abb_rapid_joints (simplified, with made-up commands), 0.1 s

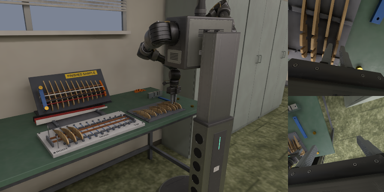R joints -49 139 31 110 -53 19 142, 493 -387 1138, 0 0 -100, 13 -99 0, 110. L joints 73 -15 -119 94 -67 -19 28, 313 -53 865, 0 0 -100, 15 -99 0, 21. Torso joints 882. Base. Camera -877 934 1383, 82 -50 -29, -52 -85 0
T_ROB_R: MoveAbsJ [-48.9,139.4,30.9,109.7,-52.9,18.9,141.9], v10, fine, tool0;
T_ROB_R: g_MoveTo 110.0;
T_ROB_L: MoveAbsJ [72.5,-14.6,-119.4,94.4,-66.5,-18.6,28.1], v10, fine, tool0;
T_ROB_L: g_MoveTo 21.2;
Set_torso [881.7];
Set_base [0.0,0.0,0.0];

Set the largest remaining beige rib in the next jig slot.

T_ROB_L: MoveAbsJ [72.2,-14.4,-119.7,94.1,-66.1,-18.8,27.6], v40, fine, tool0;
